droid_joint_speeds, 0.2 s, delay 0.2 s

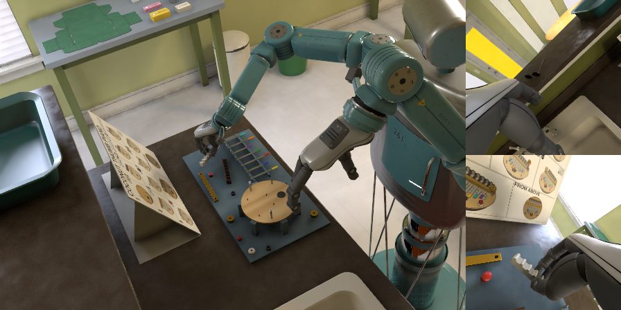R joints 96 60 -110 90 51 -73 98, 541 -456 47, 0 0 -100, 57 -82 0, 7, tips 16 35 123, 21 57 125, 4 57 125. L joints 126 20 -56 45 63 -108 20, 564 240 524, 0 0 -100, -100 0 0, 96, tips 15 12 123, 21 -106 124, 4 -106 125. Torso joints 354. Base. Camera 876 701 1137, -25 -69 -68, -89 44 -13

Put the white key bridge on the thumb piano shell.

[0.23, 0.02, 0.12, 0.58, 0.06, -0.19, -0.19, 1.00, 0.000, 0.000, 0.000, 0.000, 0.000, 0.000, 0.000, 0.000, 0.000, -0.05, 0.03, 0.01, 0.08, 0.01, 0.00, 0.04, 0.00, 0.000, 0.000, 0.000, 0.000, 0.000, 0.000, 0.000, 0.000, 0.000, 0.012, 0.000, 0.000, 0.00]
